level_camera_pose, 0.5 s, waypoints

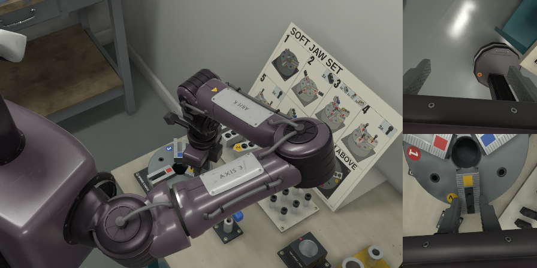R 13 1004 699, 0 100 0, 47 0 88, 26. L -378 759 1021, 0 100 0, 86 0 -51, 110. Base. Camera 1973, 1 78 63, 100 -1 0
R503751425500600500547500588026 L405690505500600500586500449110 B500500500

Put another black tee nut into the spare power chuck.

R526750433501600500490500600026
